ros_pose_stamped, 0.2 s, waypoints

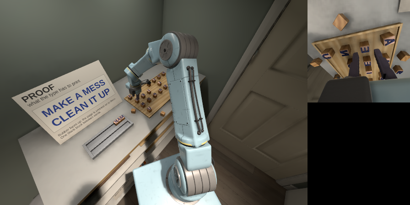R 567 90 70, -1 0 -100, 87 50 -1, 34. Head -18 49. Camera 14 160 645, 63 -21 -75, -31 -95 0
pose: {position: {x: 0.5670, y: 0.0897, z: 0.0698}, orientation: {x: -0.501, y: -0.866, z: 0.001, w: 0.004}}
gripper: {position: 0.0339}
head: {pan: -0.320, tilt: 0.851}

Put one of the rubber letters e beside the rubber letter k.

pose: {position: {x: 0.5701, y: 0.0860, z: 0.0699}, orientation: {x: -0.501, y: -0.865, z: 0.001, w: 0.002}}
